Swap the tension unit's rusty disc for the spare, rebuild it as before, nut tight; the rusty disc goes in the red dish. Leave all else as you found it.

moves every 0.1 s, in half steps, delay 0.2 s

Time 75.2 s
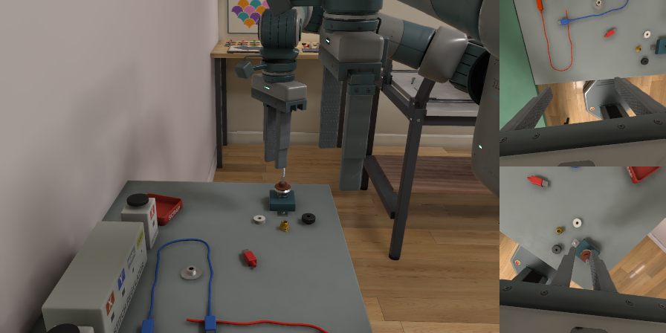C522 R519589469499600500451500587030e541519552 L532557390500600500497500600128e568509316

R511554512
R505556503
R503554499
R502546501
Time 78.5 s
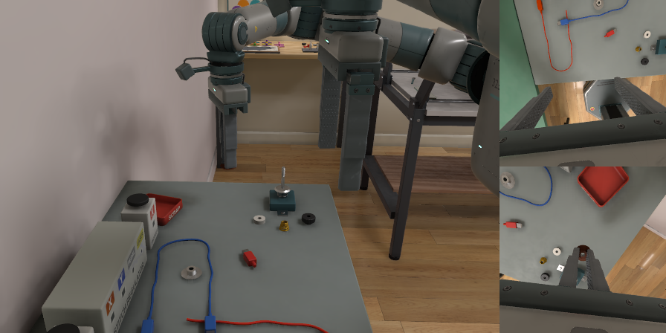C522 R487591468501600500473500596015e534523536 L532557390500600500497500600128e568509316

R378530482499526504500
R390544486499524504500
R405554488501524506500
R433560492502520504500
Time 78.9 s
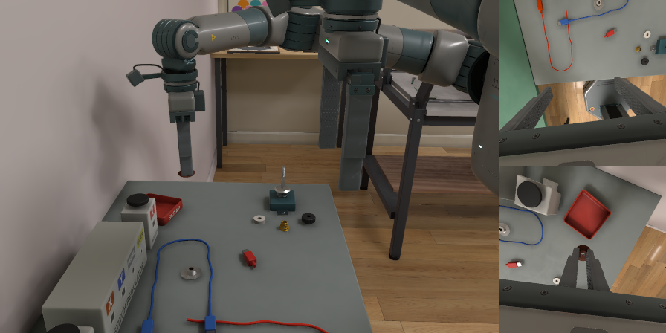C522 R465595465502600500488500599015e529529517 L531557390500600500497500600128e568509316

R460558495502518504500
R482546498
R494534501
R501518503
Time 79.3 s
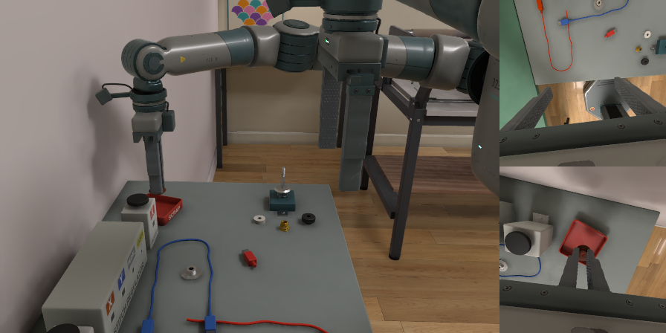C522 R454605463501600500500500600015e528537505 L531557389500600500497500600128e568509316

hold
hold
hold
hold
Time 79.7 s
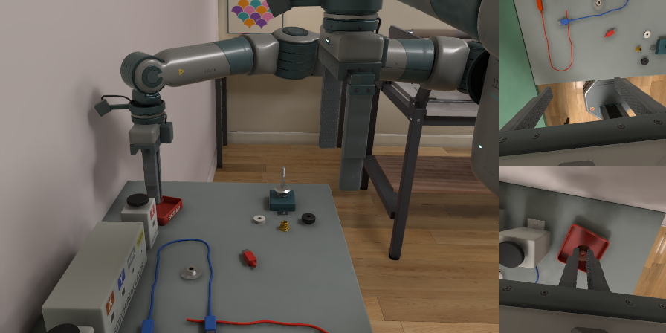C522 R453609463500600501501499600015e528539505 L532557390500600500497500600128e568509316

hold
hold
R505498503
hold
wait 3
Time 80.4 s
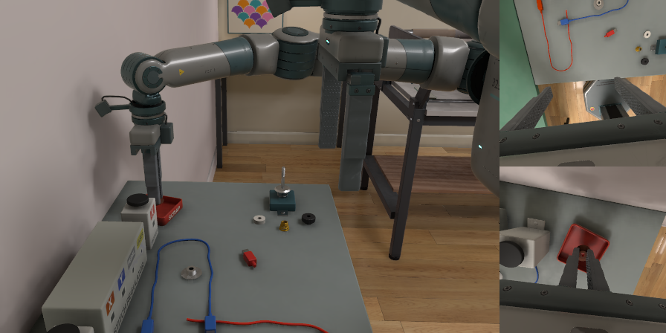C522 R453609463500600501501499600015e528539505 L532557389500600500497500600128e568509316

R503504502
R503512502498500499500
R503522502
R503524502
R503522502
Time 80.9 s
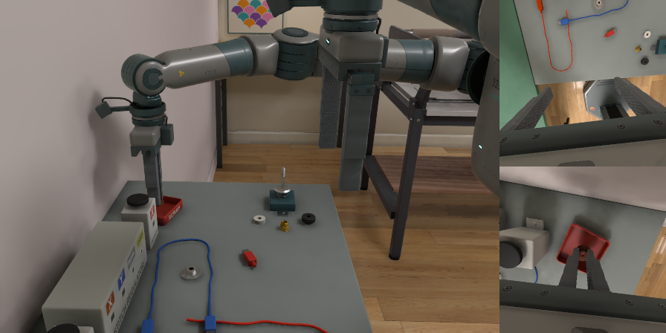C522 R453611463500600500501500600015e528540505 L532557389500600500497500600128e568509316

R503518502
R503512502
R503506502500500500513
R503500502
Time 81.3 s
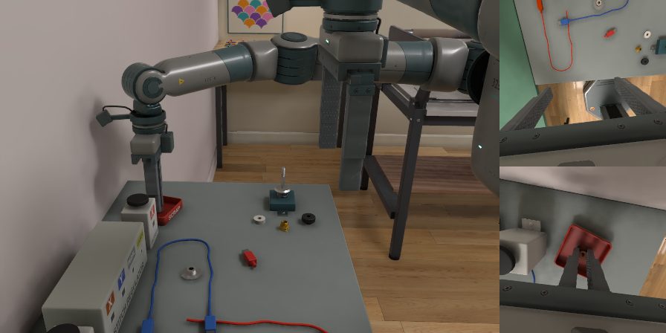C522 R453615463500600500501500600015e527542505 L532557389500600500497500600128e568509316

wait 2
R503496502
R503484502
R503466502
R504436501
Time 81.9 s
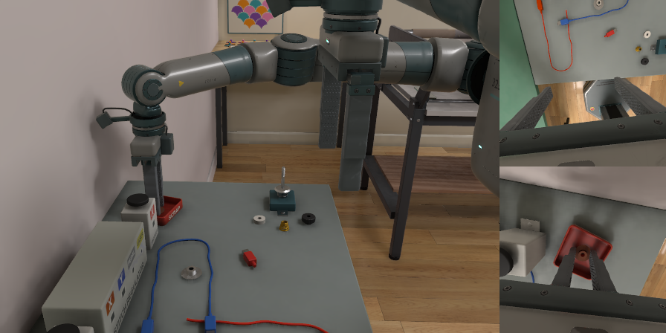C522 R453614463501600500501500600028e527542505 L532557389500600500497500600128e568509316

R507414497
R521402475
R539410447
R559438414
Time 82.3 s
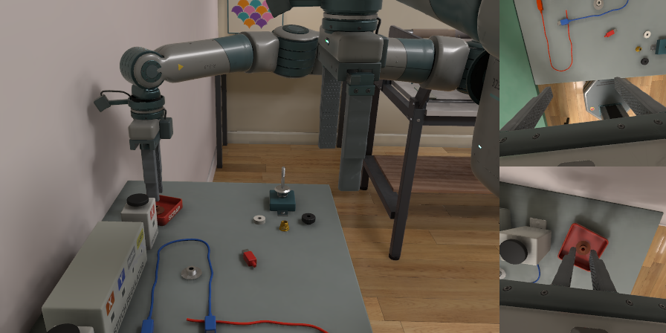C522 R454602462500600500501500600028e528535505 L532557390500600500497500600128e568509316

R566468395500500500508
R569492383500496500500
R565500378500490500500
R560502375498482499500
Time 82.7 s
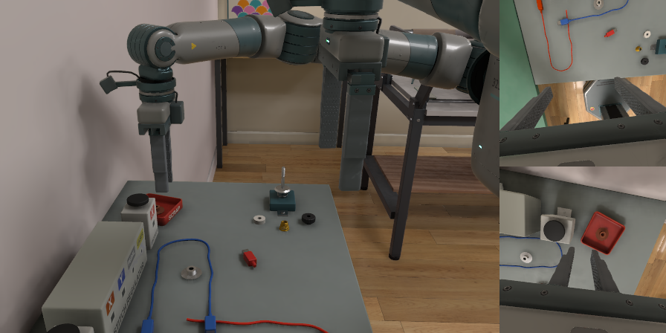C522 R464595445500600500501500600036e529530501 L532557389500600500497500600128e568509316

R554504373498476499500
R549518377498472499500
R544536385499470502500
R535558410499470502500
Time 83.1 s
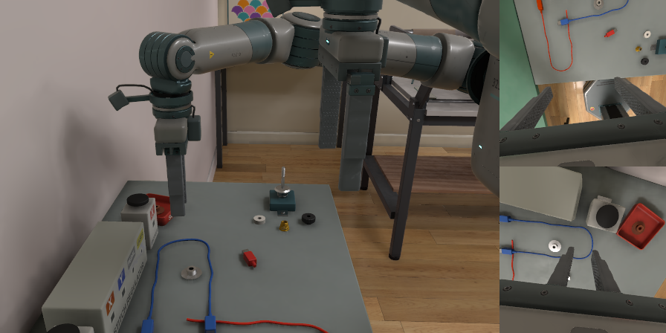C522 R473596424501600500488500599036e531530486 L532557389500600500497500600128e568509316

R525572440499470502500
R514568471500474500500e507540467
R508552488498480499500
R504526498498488499500
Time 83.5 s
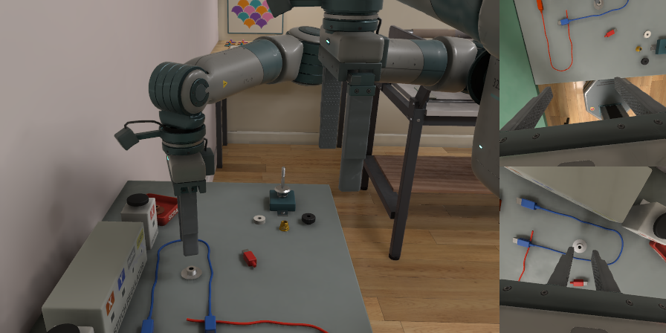C522 R478607411500600500471500596036e533537476 L532557389500600500497500600128e568509316

R503510502
hold
hold
hold
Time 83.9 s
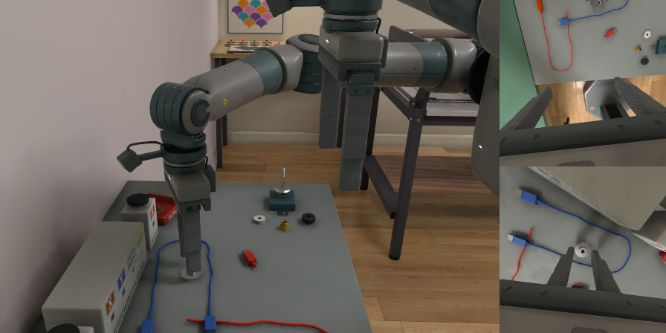C522 R478611410501600500466500594036e533539476 L532557390500600500497500600128e568509316

R502508501
R502518501
R503526502501500503500
R502524504
R502516504
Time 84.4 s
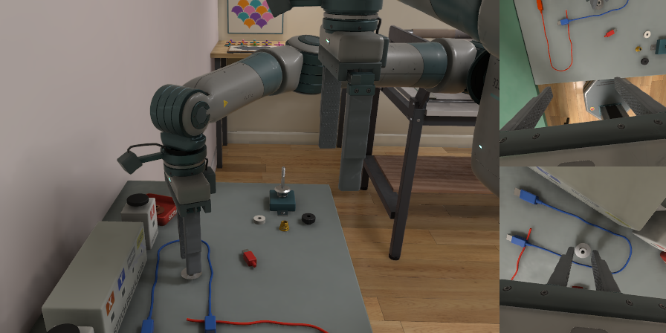C522 R478613410501600500466500594036e533540476 L532557389500600500497500600128e568509316

hold
hold
R503498502500500500474
hold
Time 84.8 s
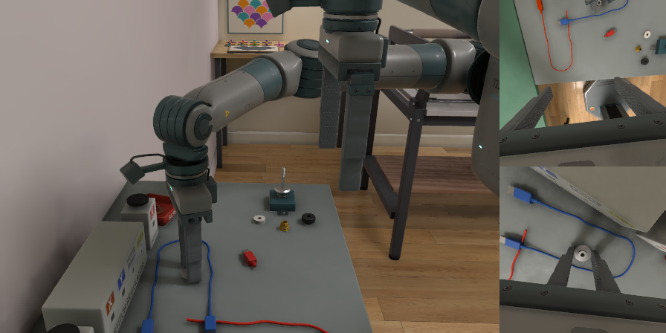C522 R478616410500600500466500594036e532541476 L532557390500600500497500600128e568509316

hold
hold
R503494502
R502482501
R502466501
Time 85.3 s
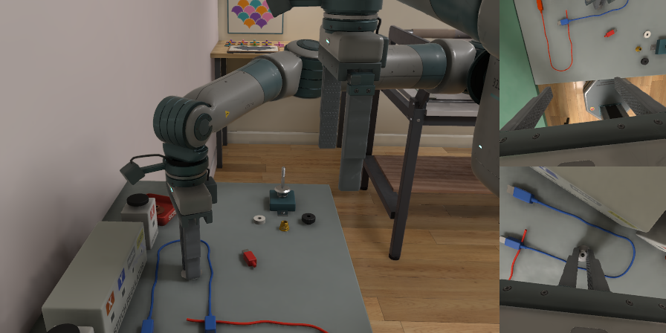C522 R478616410500600500466500594016e532541476 L532557389500600500497500600128e568509316

R502438504
R506412506
R515392521
R529388540
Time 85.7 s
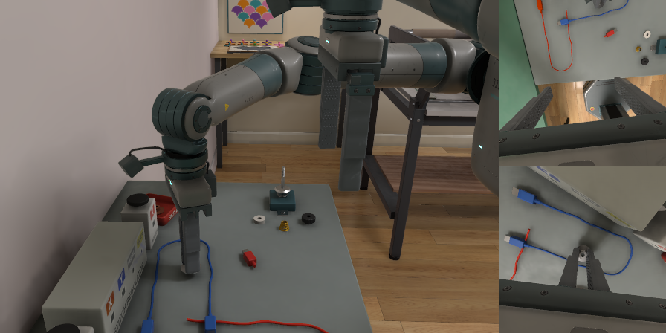C522 R478609410500600500466500594016e533537476 L531557389500600500497500600128e568509316

R547402567
R564424589
R574452606499500497500
R580472615e498466646
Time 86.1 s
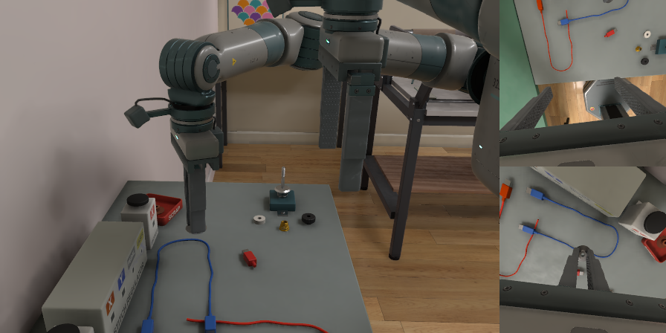C522 R483592417499600500466499594016e531525491 L532557389500600500497500600128e568509316

R582486616e505474642
R582494616
R584498617
R583500618
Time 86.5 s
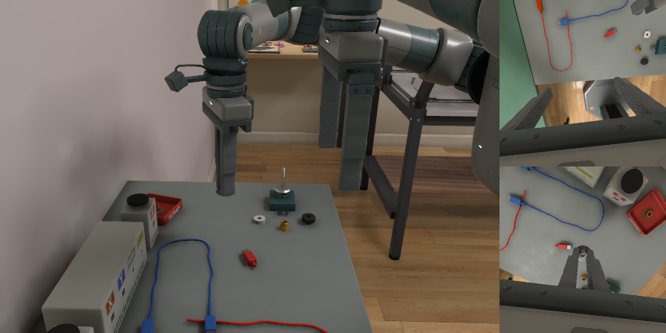C522 R495587436499600500466500594016e532518517 L532557390500600500497500600128e568509316

R583500618
R582500616
R578500611e541496613
R570502601
